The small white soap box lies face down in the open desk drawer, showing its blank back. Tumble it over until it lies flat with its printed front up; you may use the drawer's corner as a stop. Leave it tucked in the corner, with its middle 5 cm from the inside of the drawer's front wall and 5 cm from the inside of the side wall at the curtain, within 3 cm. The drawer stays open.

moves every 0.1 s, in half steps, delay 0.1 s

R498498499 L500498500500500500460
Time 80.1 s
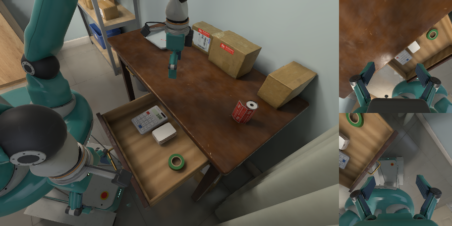C552 R459601276500600500482500402096e397513255 L507585366500600500482500402096e437523385

R489498495 L496502494498498495460
R473498486 L493508486496492489460
R455496478 L487516475493488482460
R440496472 L485528465490484478460
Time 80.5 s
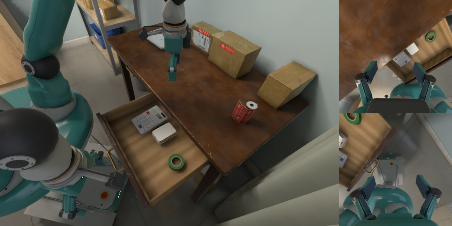C552 R456601274500600500482500402096e395512254 L506587364505600498486499401081e435522386

R442496473 L480536461486480477471
R452498475 L478542460482480477500
R470498485 L478546460478480480500
R487498494 L479548463477478483500
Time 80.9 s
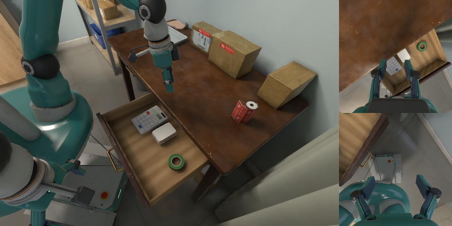C552 R444601268500600500482500402096e384510250 L502596356523597489499489401045e427517389

L481550463475478487500
L480552465474478491500
L483550469473478493500
L487550470474478495500
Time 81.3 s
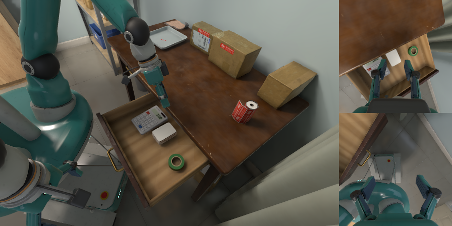C552 R444601268500600500482500402096e382510250 L498608348534591476514470406045e424516391

L490550474473480497500
L491548474473480497500
L492544477472478499500
L495544481473478501500
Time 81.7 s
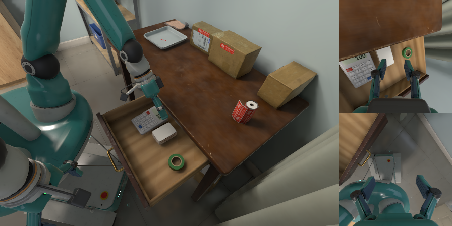C552 R444601268500600500482500402096e382510250 L496619342541584465528452417045e429518391

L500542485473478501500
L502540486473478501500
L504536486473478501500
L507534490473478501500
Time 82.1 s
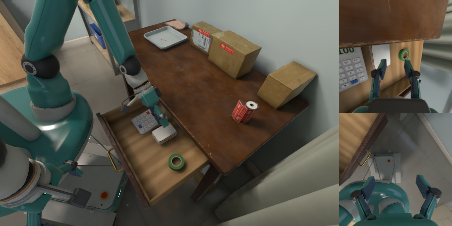C552 R444601268500600500482500402096e382510250 L496629339547577456541437434045e436523390

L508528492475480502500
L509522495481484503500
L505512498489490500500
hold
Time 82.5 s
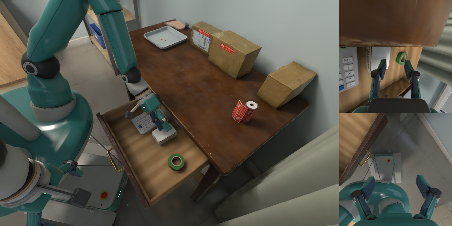C552 R444601268500600500482500402096e382510250 L498635337552570451550429451045e444530391

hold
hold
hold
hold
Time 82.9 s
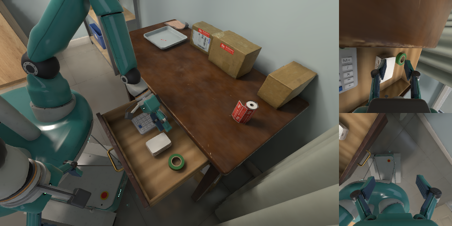C552 R444601268500600500482500402096e382510250 L498635337553569451550428452045e445531391

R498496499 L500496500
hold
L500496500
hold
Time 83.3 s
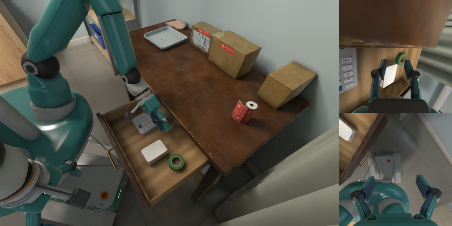C552 R444601268500600500482500402096e382510250 L498635337553569451550428452045e445531391

hold
L490494478
L479492452
R498496499 L469494430
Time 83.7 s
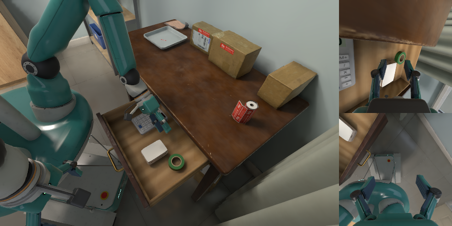C552 R444601268500600500482500402096e382510250 L496634334553569451550428452045e444530389

L465496419
L468500427
L476502446
L487502470
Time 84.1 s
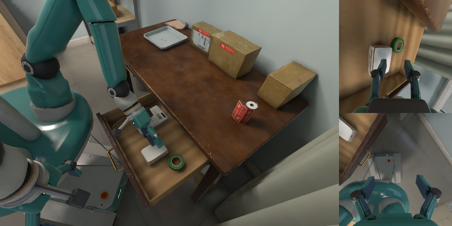C552 R444601268500600500482500402096e382510250 L490634318553570451550428452045e445529377

hold
hold
hold
L500518500499500502500
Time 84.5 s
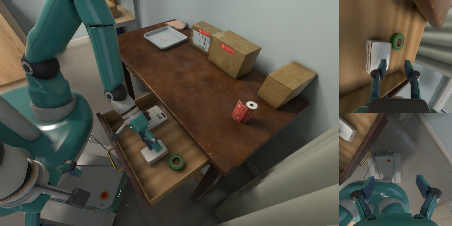C552 R444601268500600500482500402096e382510250 L489635316553569451550428452045e446529374

L499538497
L492530494
L481510488
L470502468
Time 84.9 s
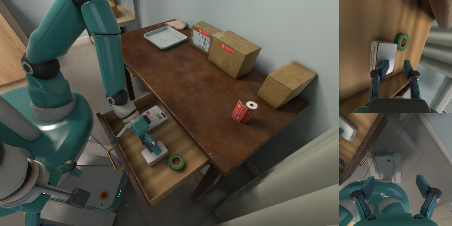C552 R444601268500600500482500402096e382510250 L488640315552570451551428453043e450533372

L468498447
L485498435
L507498429
L524498430
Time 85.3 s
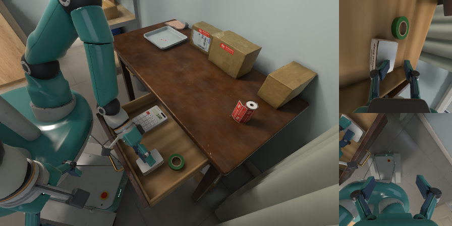C552 R444601268500600500482500402096e382510250 L484640304552570451551428452043e449533363

L531498435
L531498448
L526494461
L513482484498502499500
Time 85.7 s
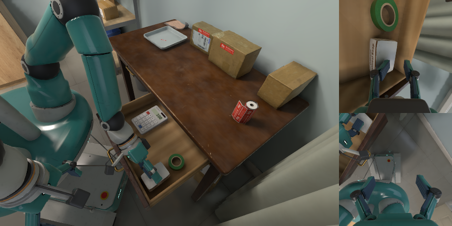C552 R444601268500600500482500402096e382510250 L490640291552570451551428452043e449536353

L501470507
L490476533
L484492547
L486510548
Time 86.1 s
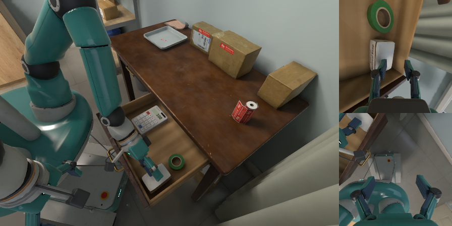C552 R444601268500600500482500402096e382510250 L490636292552569450551428452045e447533355

L490524537
L498526514
L508520491
L517510475
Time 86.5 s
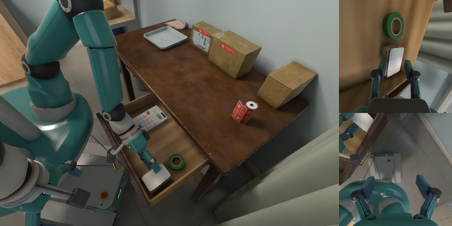C552 R444601268500600500482500402096e382510250 L489641300552569450551428453045e450535359

L520502469
L517498477
L509496489
L502496494
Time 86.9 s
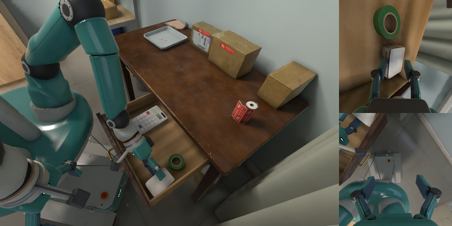C552 R444601268500600500482500402096e382510250 L492642295552570450551428452045e451538356

hold
hold
hold
hold
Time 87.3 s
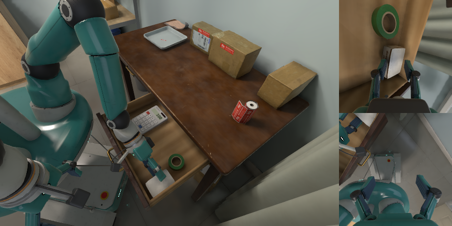C552 R444601268500600500482500402096e382510250 L493642294552569450551428452045e451538355

L507498499
L515498496500498500500
L513488495
L509478495
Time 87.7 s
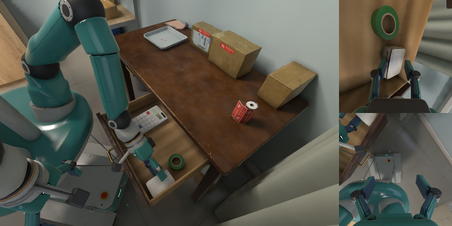C552 R444601268500600500482500402096e382510250 L494642294551570451552429452046e451538355

L509466493
L511462490
L515464485
L520470480
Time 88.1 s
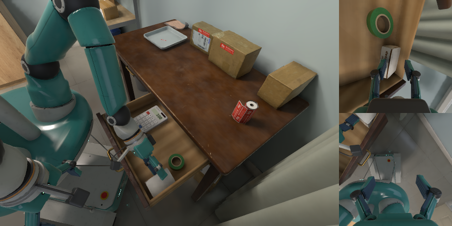C552 R444601268500600500482500402096e382510250 L494636294551571451552429452046e448535357

L523476473
L524486471
L526492465
L522498468
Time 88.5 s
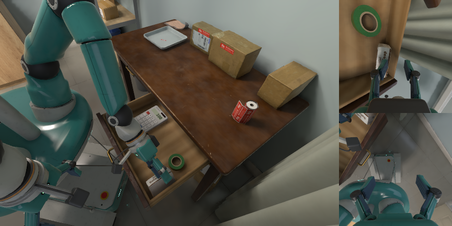C552 R443601268500600500482500402096e382510250 L498632289552570451551428452044e447533356

L512488483
L497480503
L483486523
L477502534
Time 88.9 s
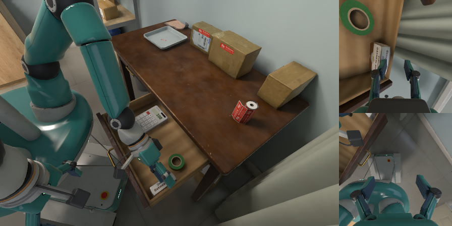C552 R444601268500600500482500402096e382510250 L499629287552569450551428453045e446533354

L483520525
L492530509
L502524494
L511510485
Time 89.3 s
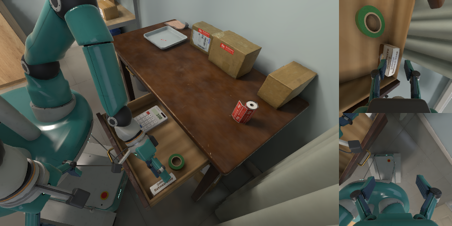C552 R444601268500600500482500402096e382510250 L496634291552569450551428453045e447534356

L512500483
L507496488
L507488490
L507476490
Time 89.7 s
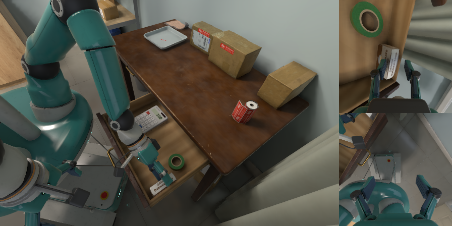C552 R444601268500600500482500402096e382510250 L498635289552570451551429452046e448535354

L507468490
L507466490
L510470487
L511476485
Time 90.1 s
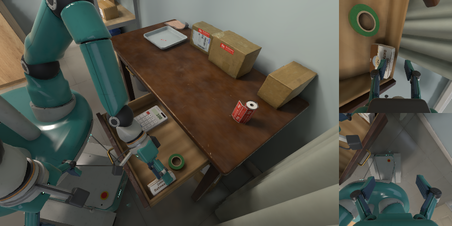C552 R444601268500600500482500402096e382510250 L498630288551571451552429452046e446533355

L511484485
L507494488
hold
hold
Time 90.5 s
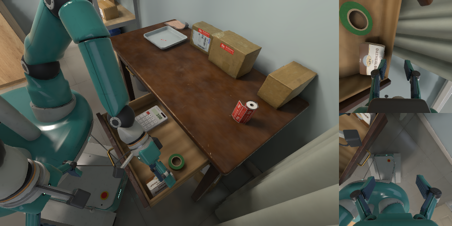C552 R444601268500600500482500402096e382510250 L500628286552570451551428453045e445532354

hold
L500498500
L499500502
L494506508
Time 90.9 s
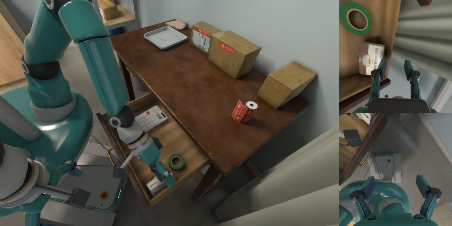C552 R444601268500600500482500402096e382510250 L500628286552569450551428453045e445532354

L492512514
L498512504
L507512490
L510510482
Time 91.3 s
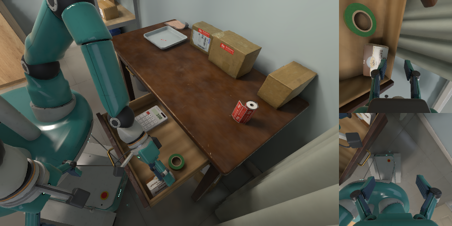C552 R444601268500600500482500402096e382510250 L499631287552569450551428453045e446533355

L510512482
L509516484
L507518488
L500500500
